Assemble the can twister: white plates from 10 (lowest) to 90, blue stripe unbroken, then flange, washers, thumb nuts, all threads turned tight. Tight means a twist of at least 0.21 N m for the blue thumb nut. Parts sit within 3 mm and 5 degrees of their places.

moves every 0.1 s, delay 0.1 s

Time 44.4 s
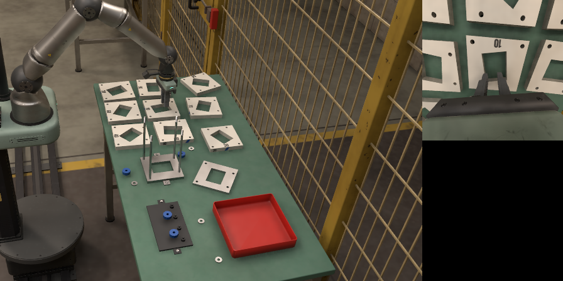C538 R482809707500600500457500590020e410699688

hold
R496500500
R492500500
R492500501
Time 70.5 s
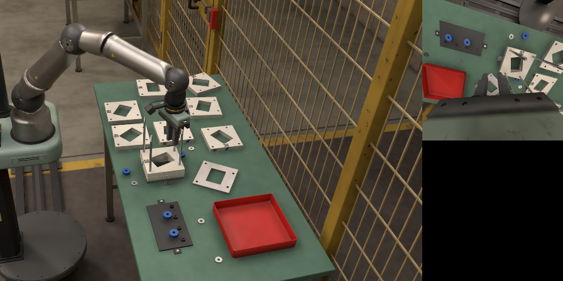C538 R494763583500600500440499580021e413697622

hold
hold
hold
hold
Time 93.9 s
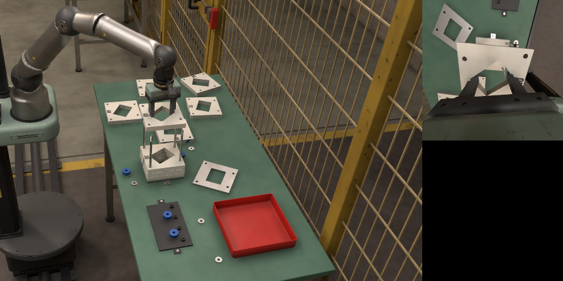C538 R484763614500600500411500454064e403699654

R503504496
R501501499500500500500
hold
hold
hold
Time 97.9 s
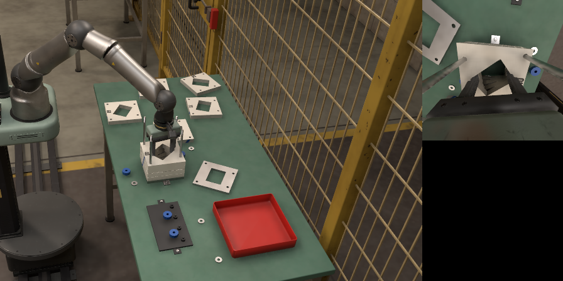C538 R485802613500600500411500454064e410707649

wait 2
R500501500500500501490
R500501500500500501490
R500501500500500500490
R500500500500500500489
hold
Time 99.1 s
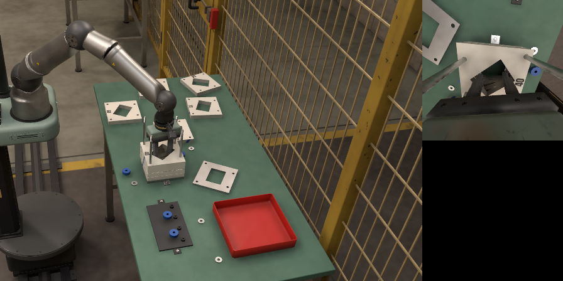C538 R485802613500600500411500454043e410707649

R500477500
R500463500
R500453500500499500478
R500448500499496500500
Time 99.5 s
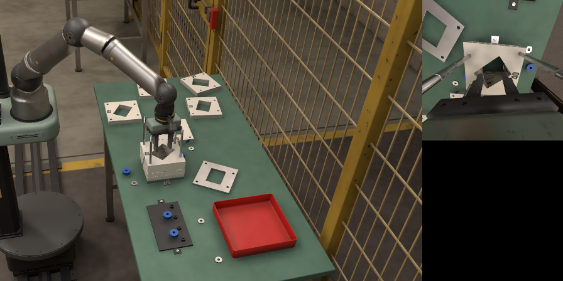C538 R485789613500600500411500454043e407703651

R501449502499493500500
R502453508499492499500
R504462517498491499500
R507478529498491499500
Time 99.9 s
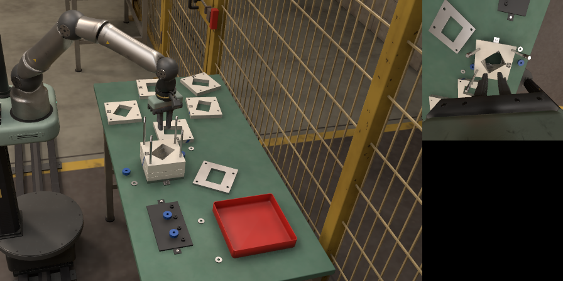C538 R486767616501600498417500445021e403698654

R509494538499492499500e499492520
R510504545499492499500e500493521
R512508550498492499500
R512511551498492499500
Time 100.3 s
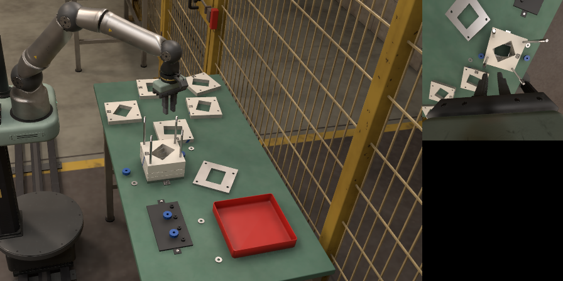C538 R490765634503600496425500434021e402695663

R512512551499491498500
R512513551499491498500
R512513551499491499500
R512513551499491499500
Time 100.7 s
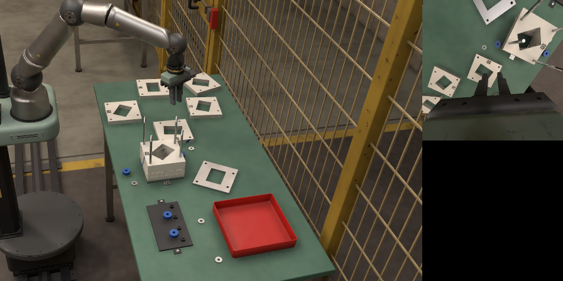C538 R495770657506600494434500425021e404695671

R512513550499492498500
R511513550499492498500
R512513551499491498500
R512513551499491498500
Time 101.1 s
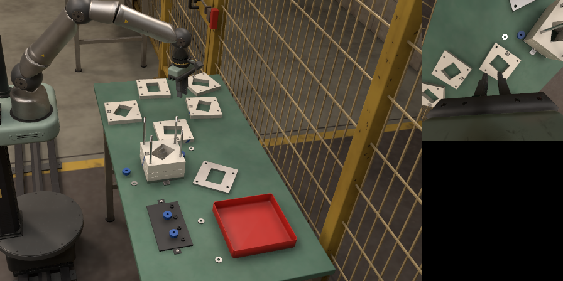C538 R500776679509599494445500417021e408697678

R512513551499491498500
R512513551499491498500
R512513551500491498500
R512513551500492498500
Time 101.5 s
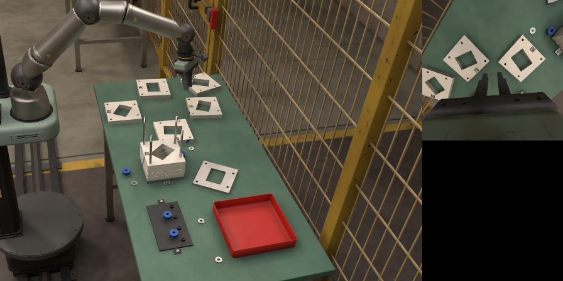C538 R506782702513599494457500410021e414702687

R512513550499492498500
R512513551499491498500
R512513551500491498500
R512513551500491498500
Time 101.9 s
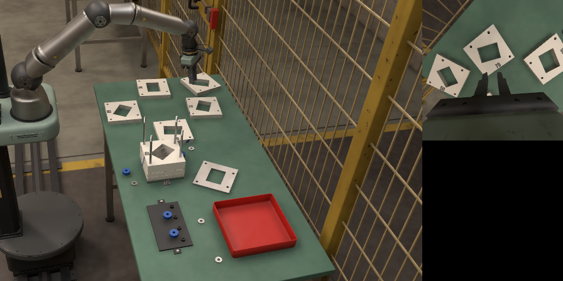C538 R511788725516599495469500405021e420711697

R512513551500491498500
R512513551500491498500
R512514551500492497500
R511516549500492497500
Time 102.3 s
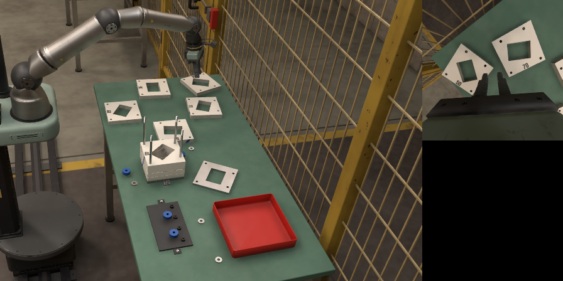C538 R516794748519598497483500402021e426724709

R509520542500493498500
R507527528500495499500
R504529515500497499500
R502522506
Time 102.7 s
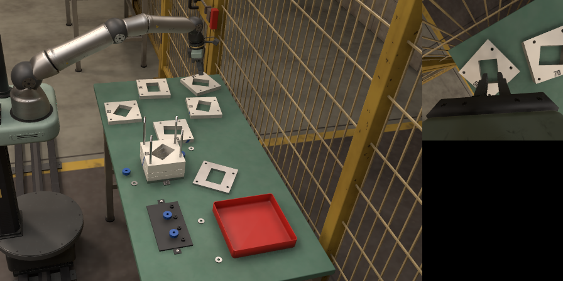C538 R519804764522598498492500400021e430737718

R500514502
hold
R500501499
hold
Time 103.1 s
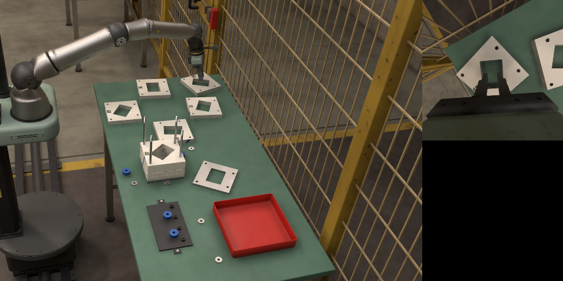C538 R520809765522597498492500400021e430738719

hold
hold
R500509501
R500517502
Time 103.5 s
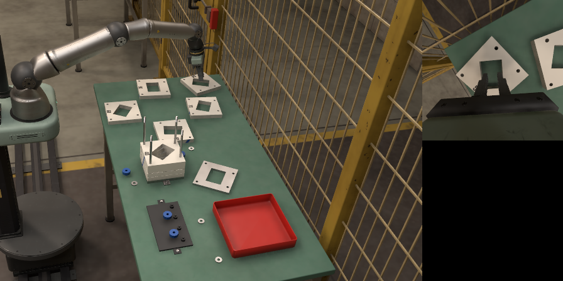C538 R520810765523597499492500400021e431739719

R500519502
R500515500
R500510500
R500505500500500500518
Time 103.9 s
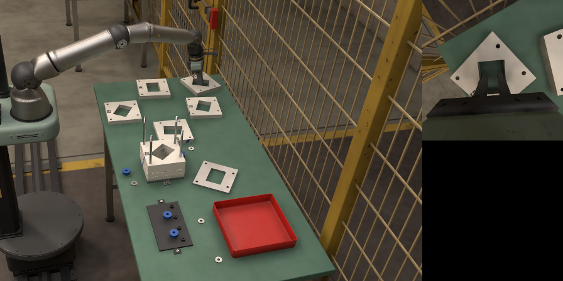C538 R520817765522597498492500400021e431742719

hold
hold
hold
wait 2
R500492499500500500514
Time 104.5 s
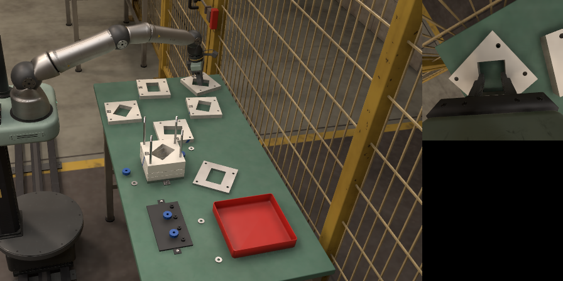C538 R520818765522597499492500400037e431742719

R500482498500501500500
R499474494500505500500
R497472490500510500500
R496476483500515500500
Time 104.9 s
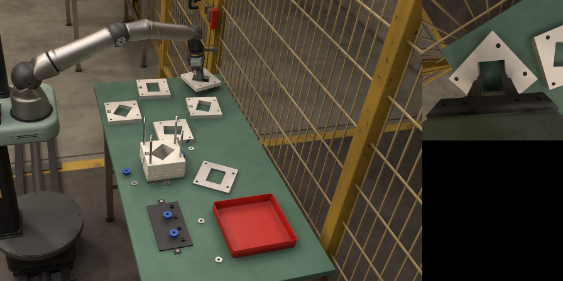C538 R519808763522597497484500401040e430736718

R495481478500520500500
R494485472500525500500
R492485467500529500500
R491485464500532500500
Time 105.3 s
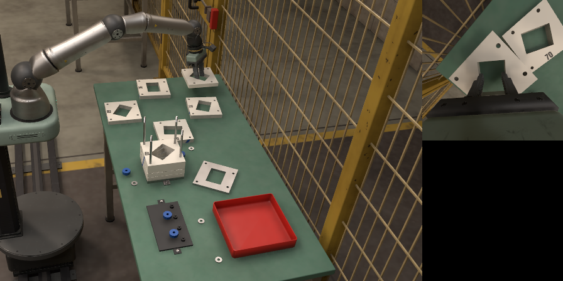C538 R516801750520597489449501414040e427727714

R491485463500533500500
R490484462499534501500
R490484462500534501500
R490485463500534500500
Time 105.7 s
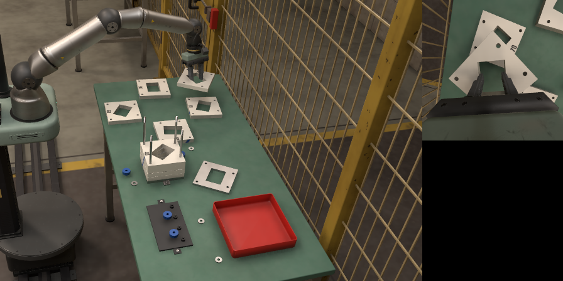C538 R512794734511598481413500451040e424720710

R490484463499534500500
R490484464499534501500
R490485463500534500500e497492492
R490484463500534500500
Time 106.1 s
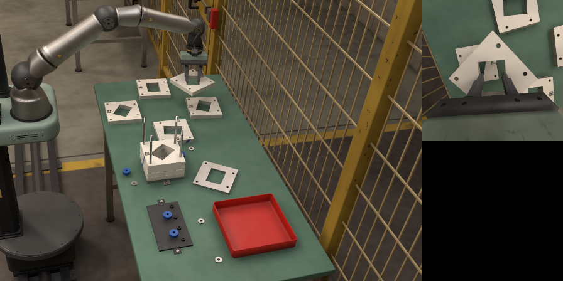C538 R508788717500597478400500503040e422716706

R490484465500534500500
R491485464500534500500
R490485464500534501500
R490484465500534501500
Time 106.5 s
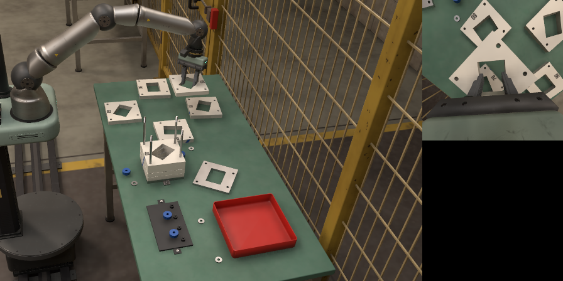C538 R503781701488598481415500553040e421713700

R491485465500534500500
R490484465500534500500
R490484465500534500500
R491485465499534500500
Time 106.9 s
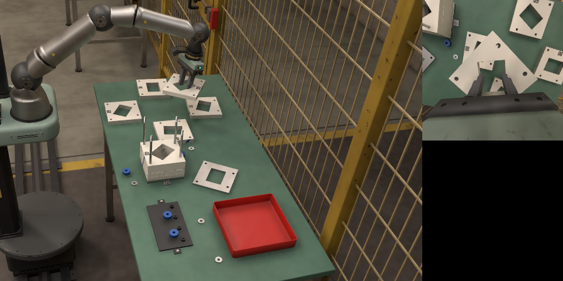C538 R499774685480598490454500589040e420710692

R491485466500534501500
R492485466500534501500
R492485465500534500500
R492485466500533500500
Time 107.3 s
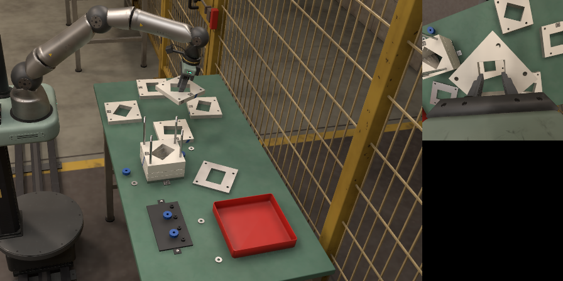C538 R496768670478597502506500600040e420708685

R492485465500533500500
R493487465500534500500
R492488465500534500500
R493491464500534500500
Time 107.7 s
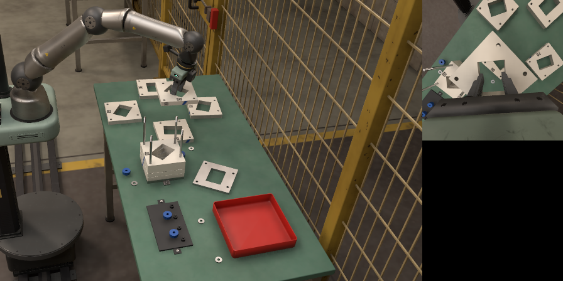C538 R492762654481597513556500583040e418706677

R493493463500534500500
R493495463500534500500
R493496463500534500500
R493498462500534500500
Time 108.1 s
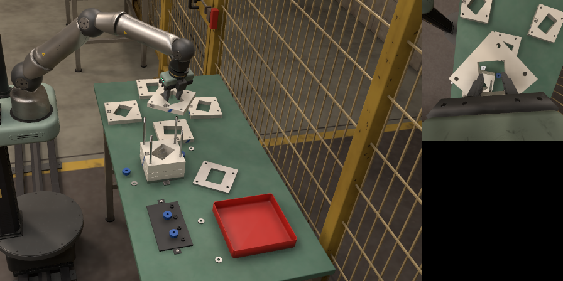C538 R489760638491597521590500543040e416705669

R493499462500533500500
R494500464500532500500e499501490
R495502468500530500500
R496503474500526500500
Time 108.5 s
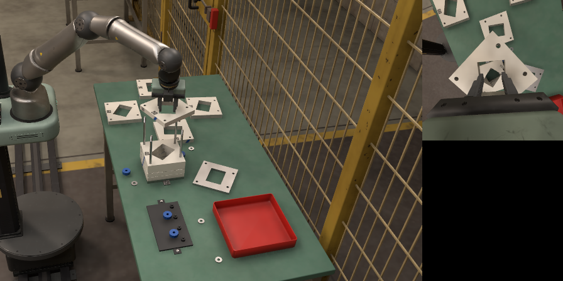C538 R487760622502597523600500494040e415705664

R496504478500522500500
R497505484500517500500
R498505489499514501500
R499504494499510500500
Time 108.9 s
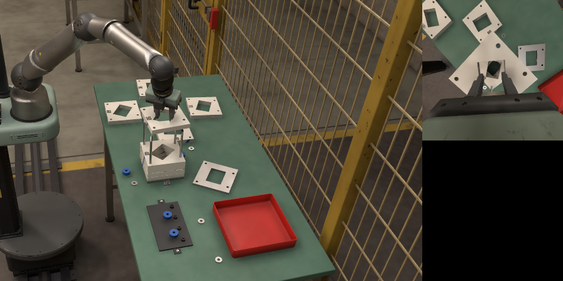C538 R485763614507597521594500466040e414705663

R500503498500505500500
R500501500500502500500
hold
hold
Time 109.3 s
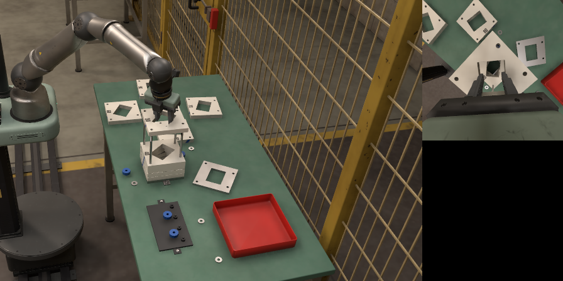C538 R485764614509597521592500461040e414705663

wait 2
R500502500
R500505500
R500507501
R500509501
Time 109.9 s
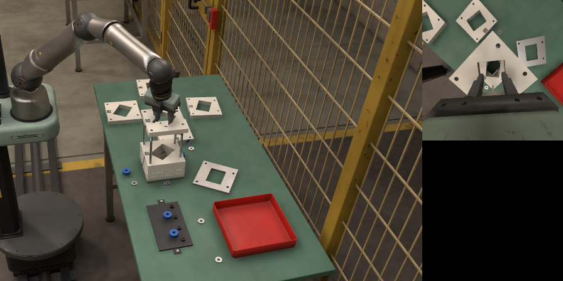C538 R486765614509597521592500461040e414705664

R499515500500498500500
R499519500500497500500
R500513500500501500500
R500506500500505500500
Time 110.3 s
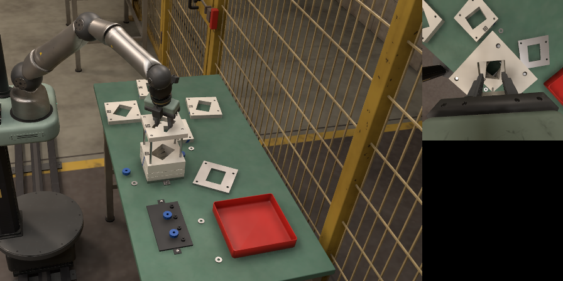C538 R485772614509597521592500462040e415706664

R500503500500502500500
R500500500500498500500
hold
hold
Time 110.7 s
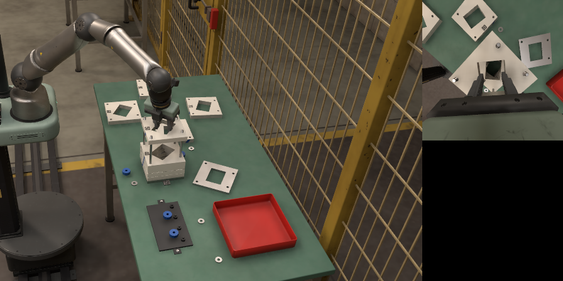C538 R485773614508597521592500461040e415706664

hold
R500506500
R500514500
R500525500
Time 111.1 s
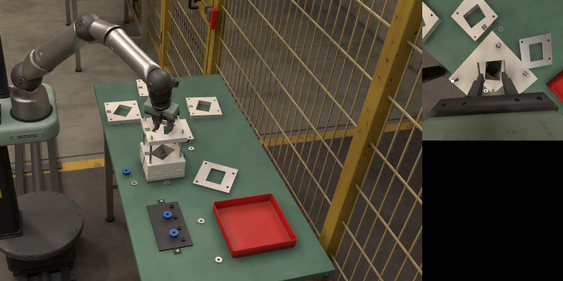C538 R485776614509597521592500461040e416707664

R500532500
R500535500
R500532500
R500524500
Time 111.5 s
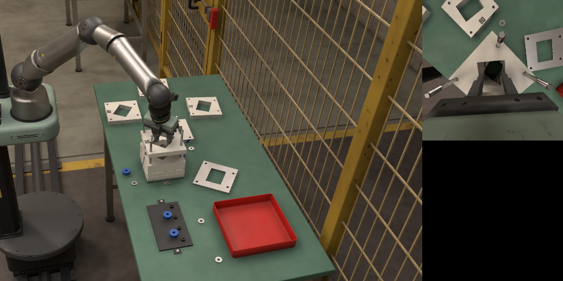C538 R485791614509597521592500461040e419710664

R500516500
R500510500
R500507500
hold
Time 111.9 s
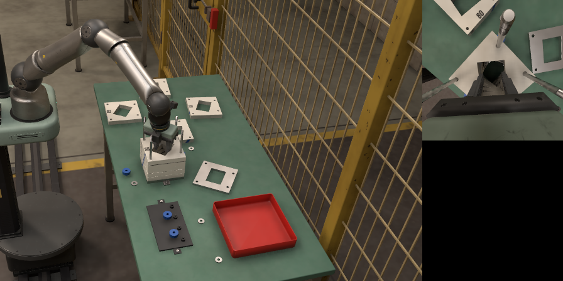C538 R485797614509597521592500461040e420711663

hold
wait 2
R500501500500500500490
R500500500500500500490
R500500500500500500491
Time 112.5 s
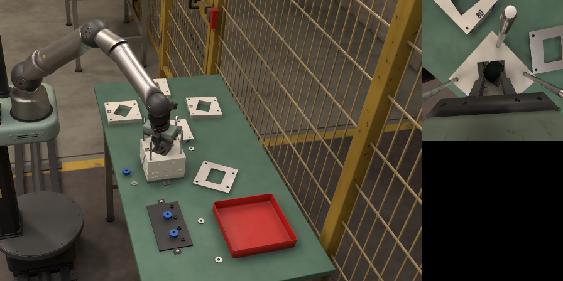C538 R485797614509597521592500461030e420711663

hold
hold
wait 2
R500499500
R500497500
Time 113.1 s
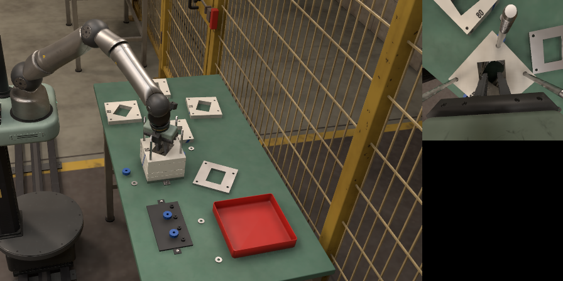C538 R485797614509597521592500461021e420711663

R500490500
R500480500
R500467500e495493504
R500457500
